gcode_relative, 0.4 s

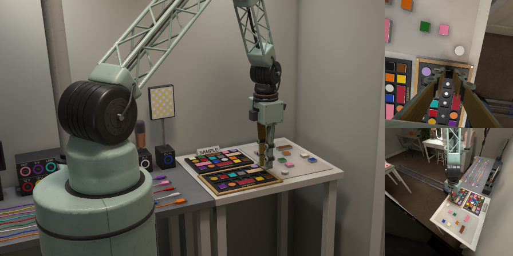R 699 381 60, 0 0 -100, -1 -100 0, 25. Base. Camera -183 -1168 795, 34 88 -32, 93 -37 -4

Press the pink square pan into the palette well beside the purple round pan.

G91 G1 X68.8 Y18.2 Z1.0 A0.0 B0.0 C0.0 S40.0
